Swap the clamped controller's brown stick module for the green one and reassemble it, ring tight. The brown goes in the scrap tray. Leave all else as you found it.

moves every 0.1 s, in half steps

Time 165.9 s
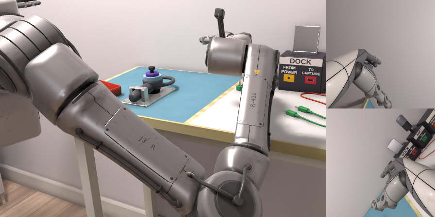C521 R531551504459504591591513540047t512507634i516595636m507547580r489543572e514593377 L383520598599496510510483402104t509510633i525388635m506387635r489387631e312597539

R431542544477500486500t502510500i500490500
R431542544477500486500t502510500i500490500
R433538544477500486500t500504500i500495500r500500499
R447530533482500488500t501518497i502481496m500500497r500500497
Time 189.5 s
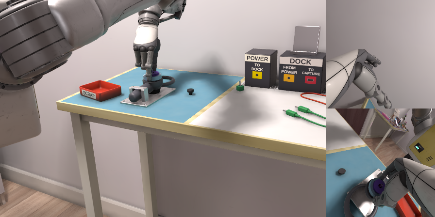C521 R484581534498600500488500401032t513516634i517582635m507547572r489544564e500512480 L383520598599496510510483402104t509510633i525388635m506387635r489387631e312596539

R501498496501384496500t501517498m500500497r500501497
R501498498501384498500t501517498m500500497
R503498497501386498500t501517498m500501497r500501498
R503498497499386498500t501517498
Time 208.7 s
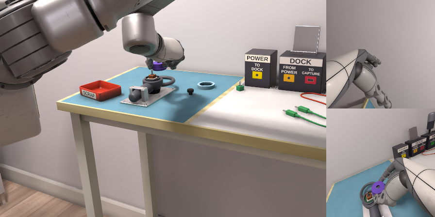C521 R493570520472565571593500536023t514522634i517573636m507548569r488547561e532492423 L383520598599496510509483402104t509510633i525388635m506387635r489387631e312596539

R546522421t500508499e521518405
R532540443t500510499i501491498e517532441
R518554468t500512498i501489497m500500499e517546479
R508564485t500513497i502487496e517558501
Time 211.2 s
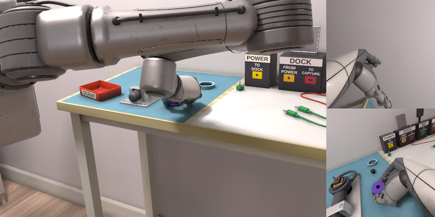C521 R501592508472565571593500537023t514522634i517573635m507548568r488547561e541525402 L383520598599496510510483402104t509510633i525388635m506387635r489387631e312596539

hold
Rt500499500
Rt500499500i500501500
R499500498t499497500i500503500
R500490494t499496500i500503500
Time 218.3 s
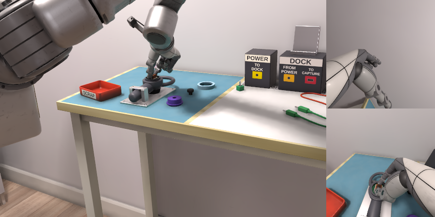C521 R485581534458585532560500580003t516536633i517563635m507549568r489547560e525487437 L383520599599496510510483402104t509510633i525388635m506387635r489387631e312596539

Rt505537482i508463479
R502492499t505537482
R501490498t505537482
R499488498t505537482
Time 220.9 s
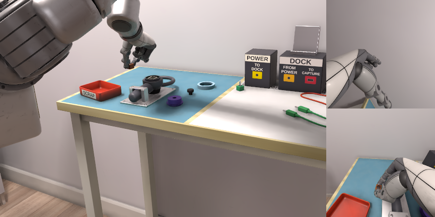C521 R466572538463585538572501569006t516534634i517563635m507549567r489547560e516481449 L383520598599496510510483402104t509510633i525388635m506387635r489387631e312596539

R396508515502526499500t501513496i502488496
R402512513500526500500t501514496i502486495
R416520513500520500500t501515495i502485494
R436536508500510500500t501515496i503485495
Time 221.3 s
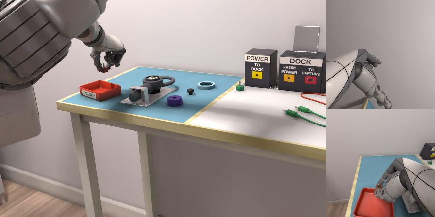C521 R448574541470585544583501556005t516535634i517563635m507549567r489547560e501485469 L383520598599496510510483402104t509510633i525388635m506387635r489387631e312596539

R460538505t501515496
R477532500t500510497i501490497
R489518499t500505498i500494498
R496506499t500505498m500499501r500499501
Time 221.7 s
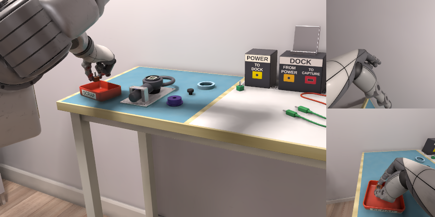C521 R440582542471585544584500554006t516535634i517563635m507549567r489547560e496490476 L384520598599496510510483402104t509510633i525388635m506387635r489387631e312596539

R498500499t500506498m500499502
hold
hold
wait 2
R499496498
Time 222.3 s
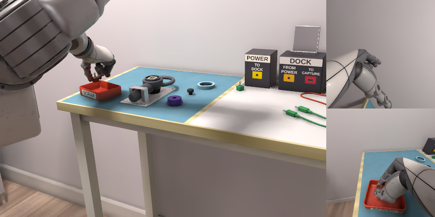C521 R440582542471585544584500554005t516534634i517563635m507548569r489546561e496490476 L383520598599496510510483402104t509510633i525388635m506387635r489387631e312596539

hold
hold
R501498498
hold
R499500498
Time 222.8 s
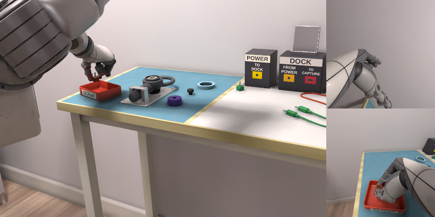C521 R440582543471585544584500554005t516534634i517563635m507548569r489546561e496490476 L383520598599496510510483402104t509510633i525388635m506387635r489387631e312596539

R498510499
R498520499
R498530499e488522518
R498534501
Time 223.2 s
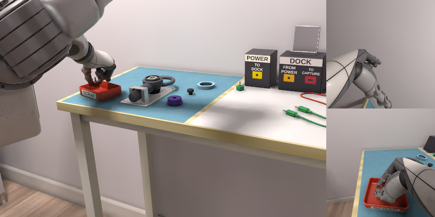C521 R440586543471585544584501554005t516534634i517563635m507548569r489546561e495493478 L383520598599496510510483402104t509510633i525388635m506387635r489387631e312596539

R498530499
R499522498
R501514496
R501510496
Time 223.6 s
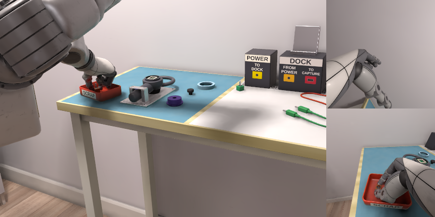C521 R440592543471585544584501554005t516534634i517563635m507548569r489546561e494497480 L383520598599496510510483402104t509510633i525388635m506387635r489387631e312596539

hold
R499500498
Rt500508498i501493498
Rt501510498i502491497
Rt500508498i501493498
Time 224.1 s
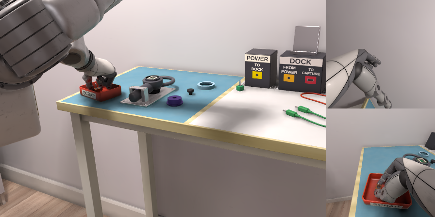C521 R440592543471585544584500554005t516535634i518563635m507548569r489546561e494497480 L383520598599496510510483402104t509510633i525388635m506387635r489387631e312596539

Rt500502499i500498499
Rt500499500i499500500
Rt500499500i500501500
Rt500499500i500501500
Rt500499500i500501500
R499496498t499497500i499503500
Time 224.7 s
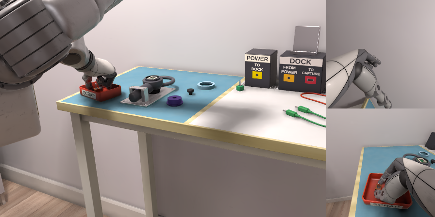C521 R440592543471585544584501554008t516532634i517565635m507548569r489546561e494497480 L383520598599496510510483402104t509510633i525388635m506387635r489387631e312596539

R501486496t499492500i499509500m500500502r500499503
R504472493t498489500i499512500m499501504r500499506
R516446489502502499500i500510500m499500505r500499506
R530426488504502501500t499496500m500498508r500499506
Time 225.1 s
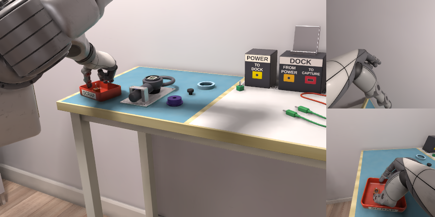C521 R442584542471584545585500553025t514522634i516578635m507548574r489545567e496493477 L383520599599496510509483402104t509510633i525388635m506387635r489387631e312596539

R546418487505502503500t500500501m500498505r500499504
R562424485505502505500t500501500m500499504r500499503
R579442484505504505500t500501500e553460423
R590466481505502503500m500501502
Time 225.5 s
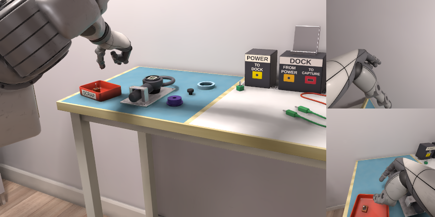C521 R456570539470582549586500552024t514522634i516579635m507546579r489543571e506483463 L383520598599496510509483402104t509510633i525388635m506387635r489387631e312596539

R600486480507502502500
R608496478507502502500
R612498479507504502500
R612500479505504503500e552512417
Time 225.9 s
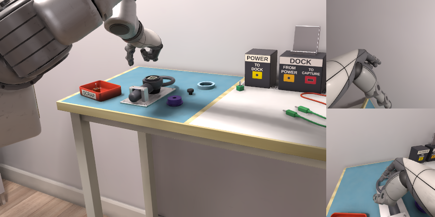C521 R476569536469579553586499551025t514522634i516579635m507547580r489543571e519484445 L384520598599496510509483402104t509510633i525388635m506387635r489387631e312596539

R610500478505504505500e543510417
R610498478507502504500e538512419
R610500478507502502500
R610500478507504502500
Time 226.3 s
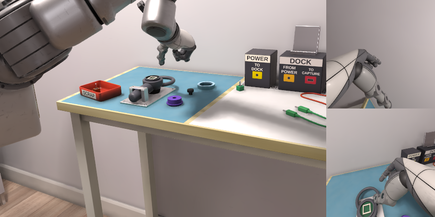C521 R502570532468576557587500549025t514522634i516579635m507547580r489543571e528486428 L383520598599496510509483402104t509510633i525388635m506387635r489387631e312596539

R611500479505504503500
R610504478505504503500
R606514479507504502500e515520456
R602528480507504504500e516530467
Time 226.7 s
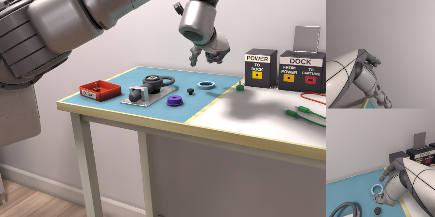C521 R525572528468573561588500547025t514522634i516579635m507547580r489543571e532489415 L383520598599496510510483402104t509510633i525388635m506387635r489387631e312596538

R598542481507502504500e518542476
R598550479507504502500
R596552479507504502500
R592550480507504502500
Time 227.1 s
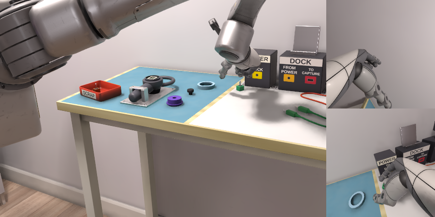C521 R545582525467569565589500545025t514522634i516579635m507547580r489543571e536498410 L383520598599496510510483402104t509510633i525388635m506387635r489387631e312596539

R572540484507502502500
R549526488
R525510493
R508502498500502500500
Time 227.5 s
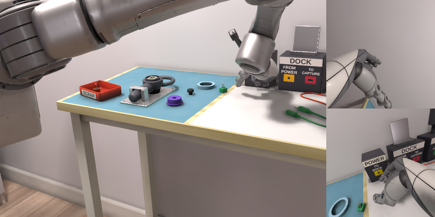C521 R554587523467567566589500545025t514522634i516579635m507547580r489543571e538504409 L383520598599496510510483402104t509510633i525388635m506387635r489387631e312596539

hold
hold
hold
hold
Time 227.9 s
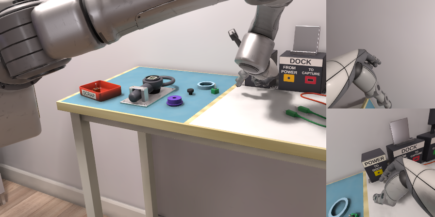C521 R554588523467567566590500544025t514522634i516579635m507547580r489543571e538504409 L383520598599496510510483402104t509510633i525388635m506387635r489387631e312596539

R462498492502496499500
R425498486502492499500
R410498482500490500500
R417496484500490500500
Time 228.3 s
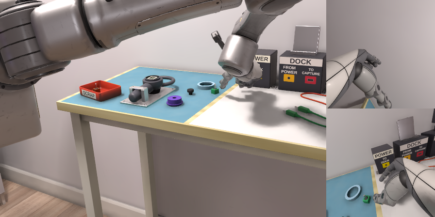C521 R542587521464567565588500548025t514522634i516579635m507547580r489543571e539508404 L383520598599496510509483402104t509510633i525388635m506387635r489387631e312596539

R445498490
hold
R497500497
R499498498
R498498499t500501500i500499500
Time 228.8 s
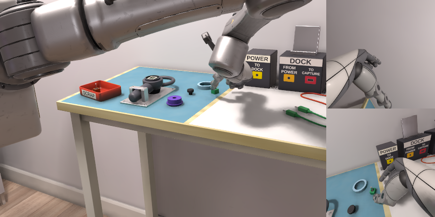C521 R535587520463567564586500550025t514522634i516579635m507547580r489543571e539509402 L383520598599496510510483402104t509510633i525388635m506387635r489387631e312596539

R497502503t501505500i500495500
R494510508
R491516513500502500500t501504500i500495500
R488520516t500501500i500499500
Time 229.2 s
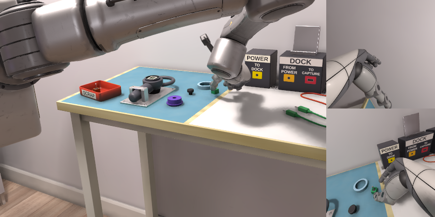C521 R534589522463567564587500550018t515527634i517574635m507547580r489543571e539512404 L383520598599496510510483402104t509510633i525388635m506387635r489387631e312596539

R488518516500502500500t500506499i500494499m500500499r500500499
R489514513t500501500i499498500m500499500r500500501
R492510508t500503499i500496499r501500500
R495506505t500508498i501491498m500500497r500500498
